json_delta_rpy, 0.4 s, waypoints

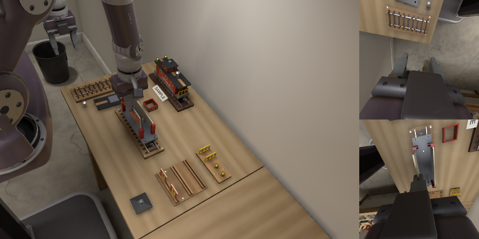R 375 -3 937, -1 0 -100, 100 -1 -1, 2. L 285 326 972, 0 -1 -100, -100 1 0, 57. Base. Camera 128 -558 1563, 42 52 -75, 84 -54 10

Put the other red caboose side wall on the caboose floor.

{"right": {"position": {"x": 0.0, "y": 0.0, "z": -4.0}, "rotation": {"roll": -0.2, "pitch": 0.2, "yaw": -0.5}, "grip": 0.00}, "left": {"position": {"x": 0.2, "y": -0.6, "z": 0.2}, "rotation": {"roll": 0.5, "pitch": -0.1, "yaw": 0.5}}, "base": {"forward": 0.2, "left": 0.0, "turn_left": 0.0}}
